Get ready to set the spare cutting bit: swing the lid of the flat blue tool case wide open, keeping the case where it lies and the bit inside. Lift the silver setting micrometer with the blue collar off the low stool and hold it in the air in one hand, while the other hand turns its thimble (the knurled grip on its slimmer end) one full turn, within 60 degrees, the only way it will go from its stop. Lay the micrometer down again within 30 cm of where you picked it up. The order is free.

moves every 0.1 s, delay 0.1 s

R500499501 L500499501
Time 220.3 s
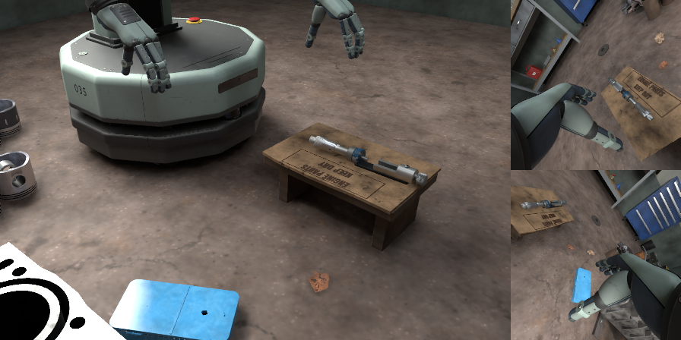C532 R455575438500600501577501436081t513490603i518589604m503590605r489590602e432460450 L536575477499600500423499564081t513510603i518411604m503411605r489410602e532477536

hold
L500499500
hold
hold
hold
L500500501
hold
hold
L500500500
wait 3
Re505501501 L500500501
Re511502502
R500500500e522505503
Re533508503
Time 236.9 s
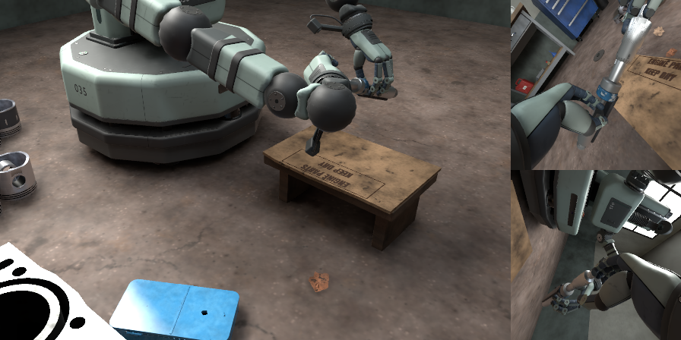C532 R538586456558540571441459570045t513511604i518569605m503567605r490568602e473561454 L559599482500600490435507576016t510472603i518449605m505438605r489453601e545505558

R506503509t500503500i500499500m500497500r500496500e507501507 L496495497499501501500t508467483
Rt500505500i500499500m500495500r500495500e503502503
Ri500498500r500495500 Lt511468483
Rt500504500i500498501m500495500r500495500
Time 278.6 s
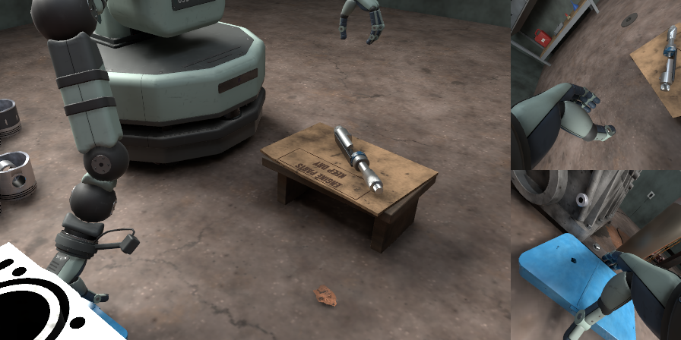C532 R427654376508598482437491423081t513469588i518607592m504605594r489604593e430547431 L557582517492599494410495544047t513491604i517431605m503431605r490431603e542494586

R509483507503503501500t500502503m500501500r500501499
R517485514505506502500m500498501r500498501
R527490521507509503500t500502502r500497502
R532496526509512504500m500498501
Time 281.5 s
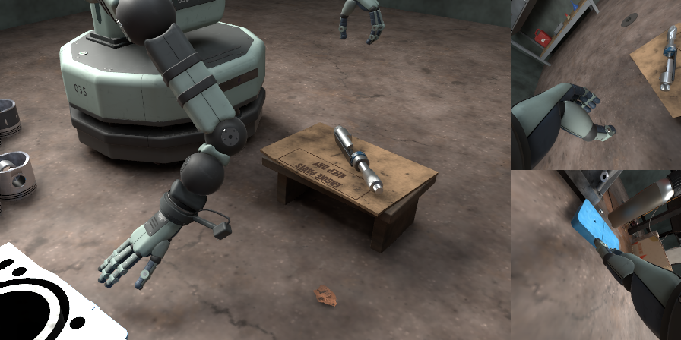C532 R457651403493599512412500452028t555583563i522620582m503627587r485622583e458551440 L557582517492599494410495544047t513491604i517431605m503431605r490431603e542494586

R499500500501500500500t494502501m500502499
R498503499502499501500m500502498
R497504498503499502500m500501499r500499500
R498504499503499502500t499501500r500499500
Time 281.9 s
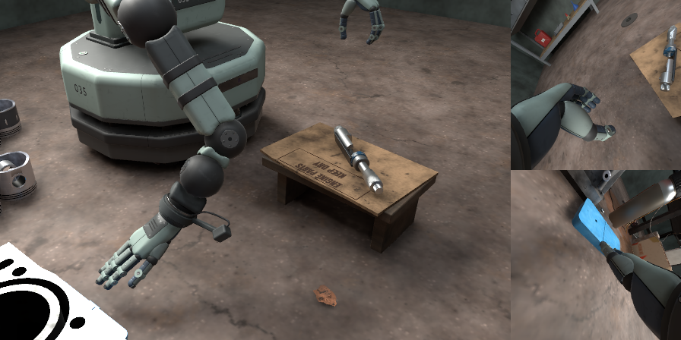C532 R456652403492599514413500451025t548587563i522620582m503629586r486619585e458552441 L557582517492599494410495544047t513491604i517431605m503431605r490431603e542494586

R498504498503498502500r499503496
R497504498503498502500
R497504498503499502500
R497504499503499501500r500503496
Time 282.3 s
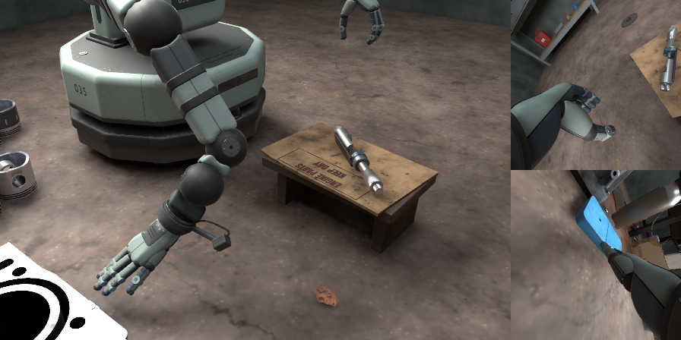C532 R455654402489598518414500450025t547587563i522620582m503629586r485619585e460556442 L557582517492599494410495544047t513491604i517431605m503431605r490431603e542494586

R497505499503499501500
R498504498503498502500r500499500
R498504499503498502500r500502497
R497504498503499502500
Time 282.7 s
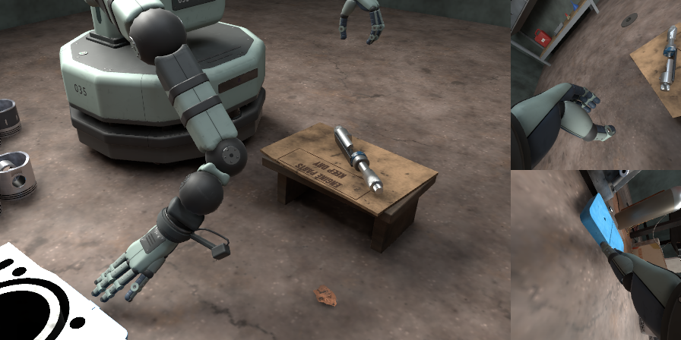C532 R454656401486596523415500447025t547587563i522620582m503629586r486618587e461560444 L557582517492599494410495544047t513491604i517431605m503431605r490431603e542494586

R498504499502499501500
R500504500
R500503500
R500503500
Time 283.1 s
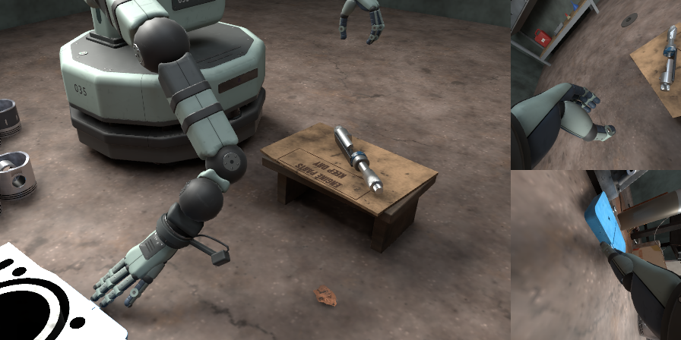C532 R453658401484596525415500447025t547587563i522620582m503629586r486619586e462564445 L557582517492599494410495544047t513491604i517431605m503431605r490431603e542494586

R500502500
R500503501
R500503501
R500502500
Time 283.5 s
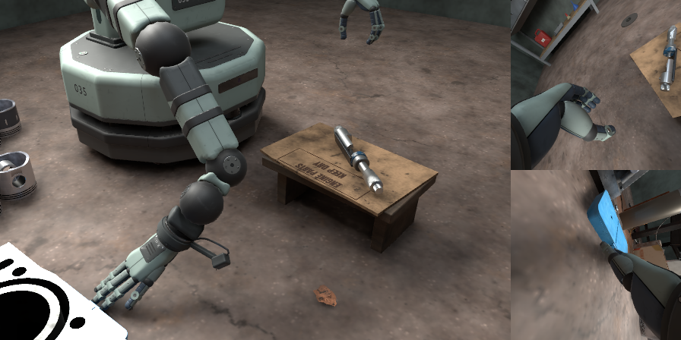C532 R453660401484596525415500447025t547587563i522620582m503629586r486619586e462566446 L557582517492599494410495544047t513491604i517431605m503431605r490431603e542494586

R500502500
R499503500
R499503500
R500503501i501500500
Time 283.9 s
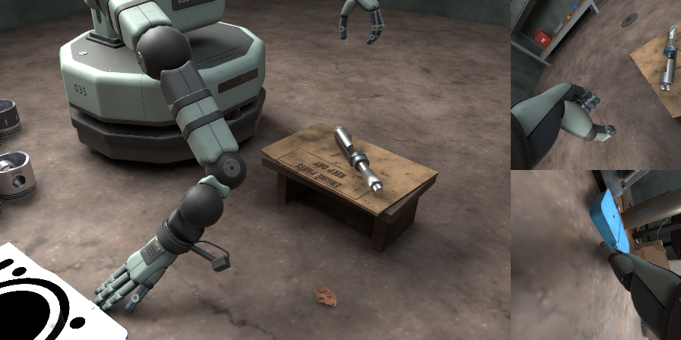C532 R453661401484596525415500447025t547587563i522621581m503629586r486619586e462568447 L557582517492599494410495544047t513491604i517431605m503431605r490431603e542494586

R500499501
hold
R499498500
hold
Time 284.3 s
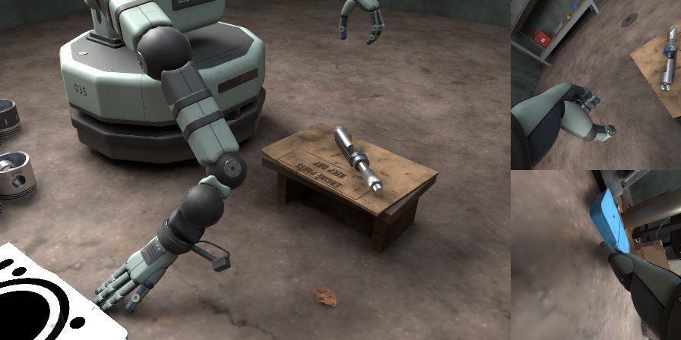C532 R453661401484596525415500447025t547587563i522621581m503629585r486619586e463568447 L557582517492599494410495544047t513491604i517431605m503431605r490431603e542494586

hold
hold
R500499499499501499500
R500498498495502497500
R501496497491503495500i501499501
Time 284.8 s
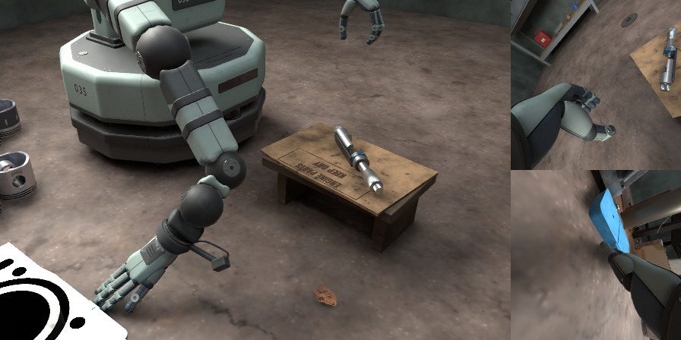C532 R453661401485596523415500447025t547587563i522621581m503629585r486619586e462568447 L557582517492599494410495544047t513491604i517431605m503431605r490431603e542494586

R502495497490503494500
R501496498493502495500i499500500
R500496499i499501499
R499496499
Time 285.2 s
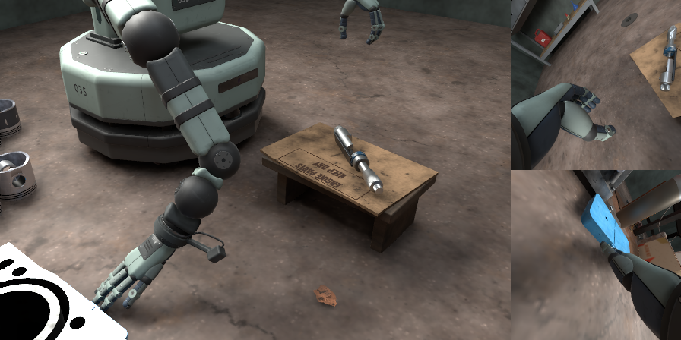C532 R454659399493599512413500450025t547587563i522620582m503629585r486619586e458560442 L557582517492599494410495544047t513491604i517431605m503431605r490431603e542494586

R498497498
R497499497
R497499496
R496499496
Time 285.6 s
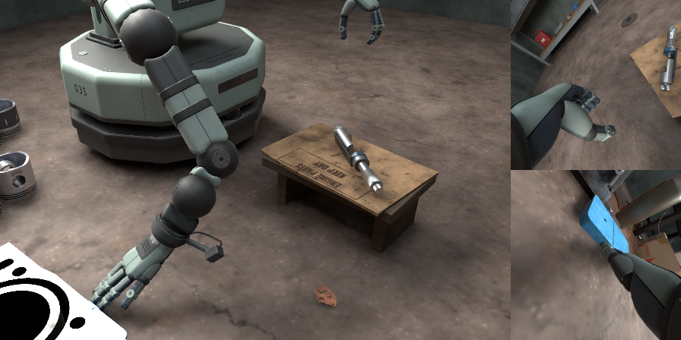C532 R453659398493599512413500451025t547587563i522621581m503629585r486619586e458560442 L557582517492599494410495544047t513491604i517431605m503431605r490431603e542494586

R496499496
R496499496i502501499
R497499496
R497499496i502501498m501500500
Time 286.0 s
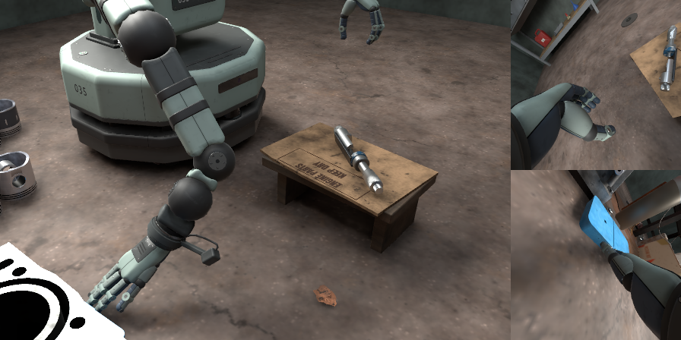C532 R452659397493599512413500451024t547587563i522619583m502629586r486619586e457560441 L557582517492599494410495544047t513491604i517431605m503431605r490431603e542494586

R497499496
R496499496m503501499
R496499495i502503496
R501499501m504502497
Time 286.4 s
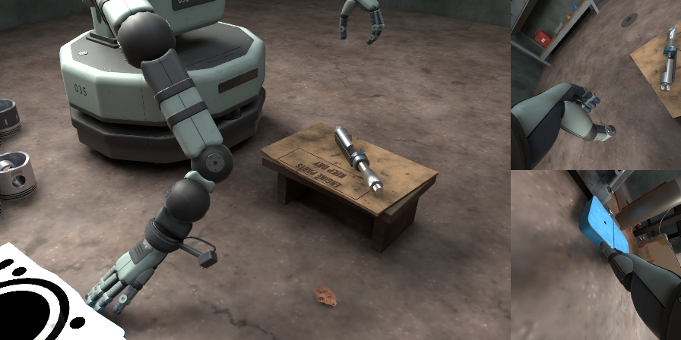C532 R451659395493599513413500451022t547587563i521616585m501626588r486619585e457561441 L557582517492599494410495544047t513491604i517431605m503431605r490431603e542494586

R501499502m505504496
Ri502504495
Ri501504496
R500498499500500500500m503503497
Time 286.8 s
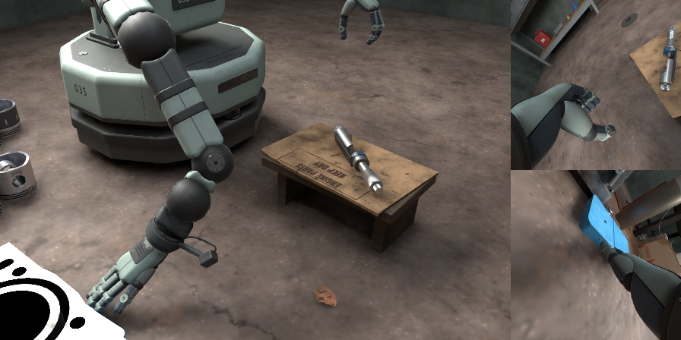C532 R451659396493599513413500451023t547587563i523618583m504628587r486619585e457561441 L557582516492599494410495544047t513491604i517431605m503431605r490431603e542494586

Rm503501498
R498497501499497500500i500504496
R497497505498493500500i500504495m503499501
R497497507499492500500i500505494m503503495
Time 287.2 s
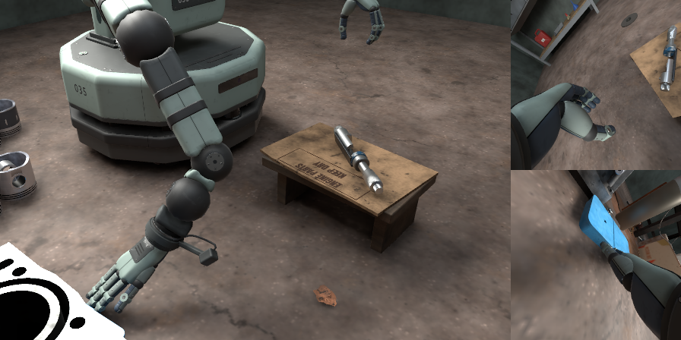C532 R451659397493599512414500449023t547587563i523619583m505627588r486619585e457560441 L557582517492599494410495544047t513491604i517431605m503431605r490431603e542494586

R497498505i500505494m499501498
R497498501m498501499
R496498498m497500499
R495498496i499504494m498500499
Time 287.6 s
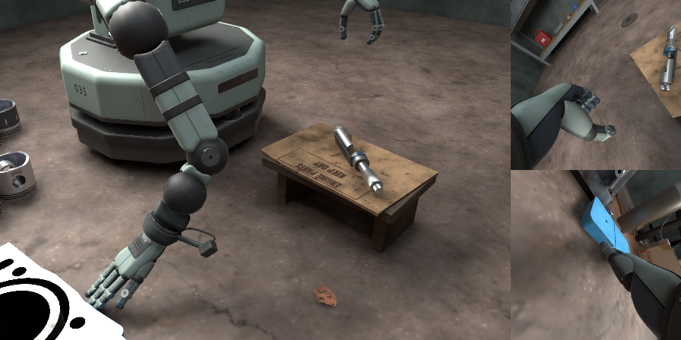C532 R450658398493599511417500444024t547587563i523621581m505627589r486619585e455556439 L557582517492599494410495544047t513491604i517431605m503431605r490431603e542494586

R495498494i499504494m499501499r500499500
R494498493m500500499r500502497
R493497492i501506492m500504495
R493497493
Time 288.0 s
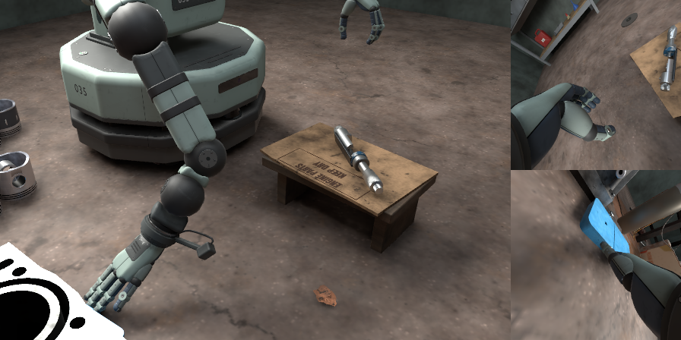C532 R450658397493599512417501444020t547587563i521616587m502624592r486618587e454557439 L557582517492599494410495544047t513491604i517431605m503431605r490431603e542494586

Ri503509489m502506493
R493498495i504509488m503507492
Ri504510487m503508491
Ri505510486m503507493 L500499501
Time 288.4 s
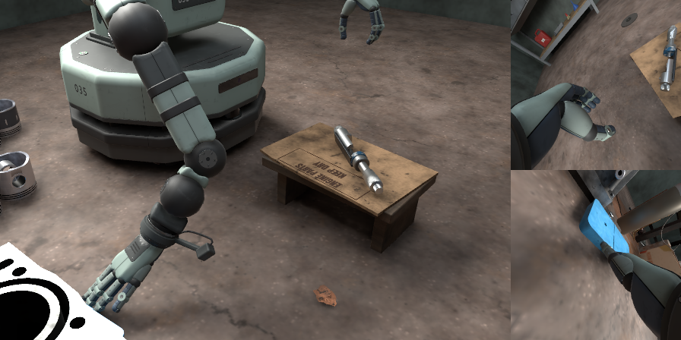C532 R449658397493599512417501444019t547587563i520615588m502623591r486619586e455557439 L557582517492599494410495544047t513491604i517431605m503431605r490431603e542494586

Ri505511485m504508491
Ri505511485m504508491
R493497493i506511484m504509490
R491497491i506512483m504510488 L500500500
R490497490i506512482m504511488
R489497489i507512481m505512487
R488496488497499499500i508512481m506512486
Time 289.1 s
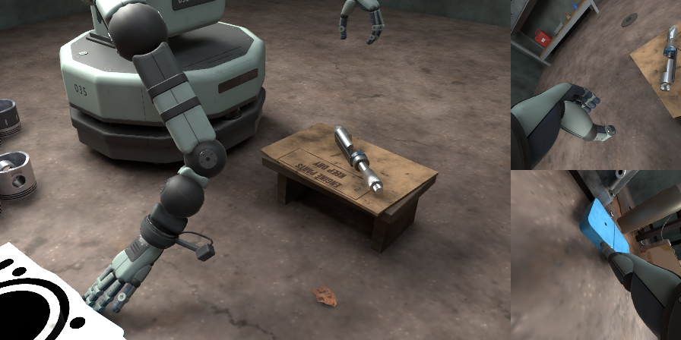C532 R450658396493599512417501445020t547587562i519615587m502623591r486619585e455557439 L557582517492599494410495544047t513491604i517431605m503431605r490431603e542494586

R488495489495499496500i508511482
R488493489494499493500i509511482m508514483
R488493490494498492500i509511482m508515480 L500499501
R489493490494498492500i508515480
